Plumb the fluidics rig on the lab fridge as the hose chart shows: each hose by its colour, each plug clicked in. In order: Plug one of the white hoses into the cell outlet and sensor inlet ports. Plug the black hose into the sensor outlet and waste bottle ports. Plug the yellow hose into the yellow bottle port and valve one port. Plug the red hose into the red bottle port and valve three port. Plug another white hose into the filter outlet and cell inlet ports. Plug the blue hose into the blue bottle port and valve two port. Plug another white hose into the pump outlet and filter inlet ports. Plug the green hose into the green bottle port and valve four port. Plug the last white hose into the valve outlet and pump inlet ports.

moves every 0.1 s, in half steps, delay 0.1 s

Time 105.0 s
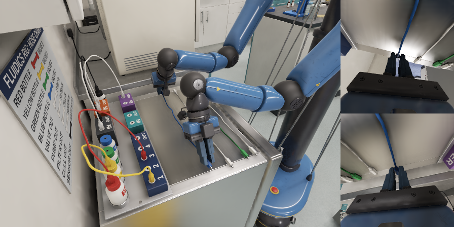C538 R480620452480588544405492471013e557591468 L518621348513588454591508540013e587592387

R489454459467510514500 L482456492516490532500
R485452451467510512500 L476456489517488530500
R482452448467512509500 L473454489517488527500
R482450446466514504500 L472454488519486526500
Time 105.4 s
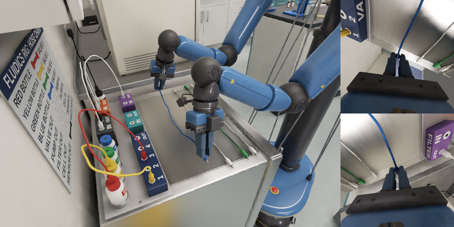C538 R477608442472594520404475484013e553589467 L514609346492594467583525551013e587591382

R482448443466516504500 L472452488520486528500
R482448440467516500500 L472450488522486526500
R482448437469516496500 L472452488525484524500
R483450434472516493500 L472454488528484521500
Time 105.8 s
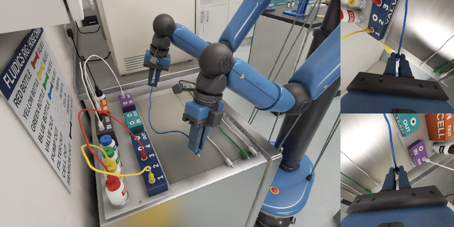C538 R473598430472596502404472501013e548584464 L508600344478595479572531562013e584589377

R483454429472518493500 L471458489528484518500
R486456423470518498500 L471460489528484515500
R489460423467516503500 L471462489526484514500
R490464422466516507500 L472464491525484518500
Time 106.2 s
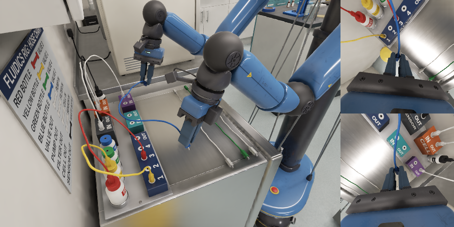C538 R469588414475595484404478520013e542575459 L501591342466594495559525577013e580583370

R490464422466516507500 L471468492522484523500
R483466420467516506500 L471474492520484525500
R472472417467516506500 L468486495520484525500
R459480415467516506500 L463504499522484526500
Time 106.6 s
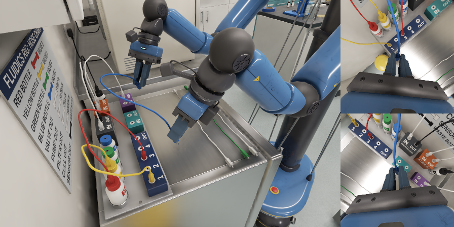C538 R466580397467588464409481537013e541572455 L495584340452587506545519587013e580580365

R448488415467514506500 L460522501519484526500
R438494416469514507500 L459534503518486525500
R435498418471514507500 L460544507518486522500
R439506426474514508500 L463548507516486520500
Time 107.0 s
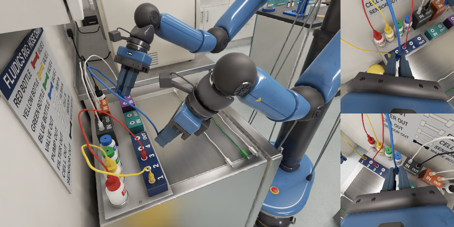C538 R455577377459576449415489551013e538565450 L486588340435575512532512594013e584584365

R446518436476514506500 L464550506513488520500
R462530456480510505500 L473546506512490516500
R478540477486508505500 L483540505509492513500
R490548493488506505500 L487536504507494510500
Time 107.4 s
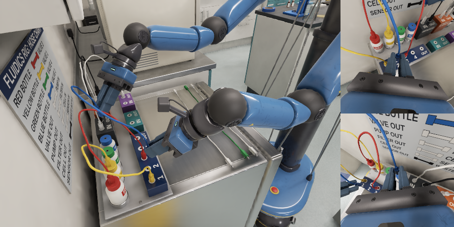C538 R443582362451563440421497561013e535555446 L478599341424563514521503598013e589590369

R499552501490504504500 L491532503504496507500
R501546501493504501500 L494526503504496504500
R501534501496502501500 L496520501504496504500
R500520500 L497514500
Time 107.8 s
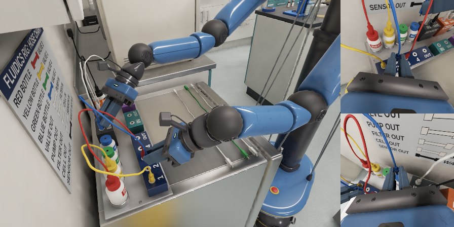C538 R442591362448558438423499564013e536558447 L476605341420559514517501598013e591591370

R500508500499500501500
hold
R501500501
hold
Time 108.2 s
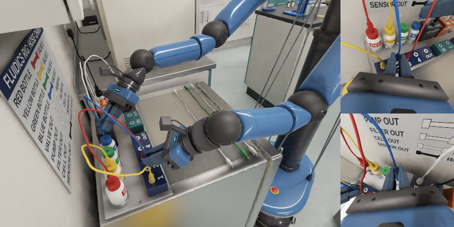C538 R442594362447557437423500564013e537559447 L475607341419558514517500599013e591591370

hold
hold
R501508501 L499506501
R501514501 L500514503499502501500
R499518501 L501518501
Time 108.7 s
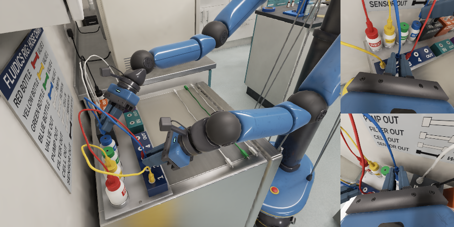C538 R442596362448557437423500564013e537560447 L475609342419557514517500598013e592591370

R499518501 L501516499
R500518500 L500516500
R500516500 L500516500
R501520501500502500500 L500520500
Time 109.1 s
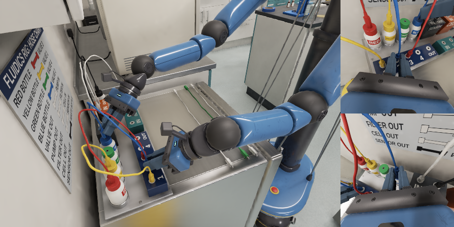C538 R442599362447556437423499564013e536559447 L475612341419556514517501598013e592592370

R500526500 L500526500
R500530500 L500528500
R500530500 L500532500
R499528501
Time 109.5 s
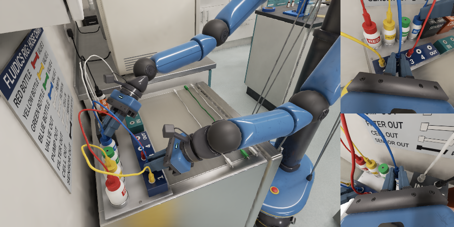C538 R442601362446555436424499565013e536558447 L475613341418555513517502599013e593592371

hold
hold
hold
hold
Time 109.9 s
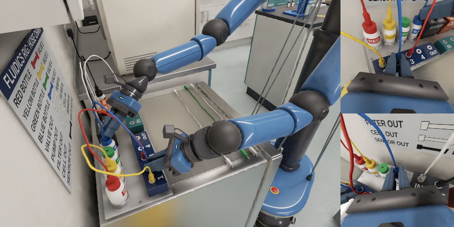C538 R442601362446555436424500564013e536558447 L475613341417555514517501599013e593592371

hold
R500512500 L500512500
R500502500504500496514 L500504500502500493515
R500500500502500496510 L500500500502500496510
L500500500500500497500
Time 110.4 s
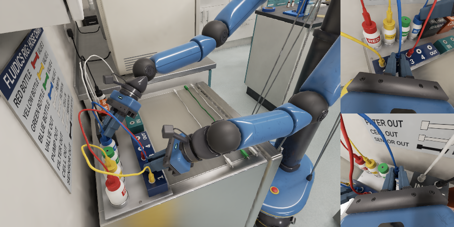C538 R442601362447556437424500564013e537559447 L475613341418556514517500599013e593592371

hold
R503494503501498501500 L503494500499500499500
R514476515508496500500 L520476498495504494500
R524458529513494499500 L537458496490506490500
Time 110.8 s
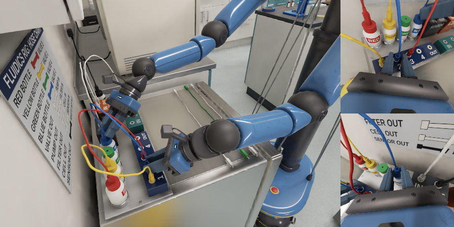C538 R443600363448557437423499564023e538562448 L476613341420558514518501598023e593592370

R537454545518492499500 L543458493486508488500
R546462555523490501500 L541468494484512485500
R554470567527486500500 L538476494481514482500
R561478577531484498500 L536484494478514479500
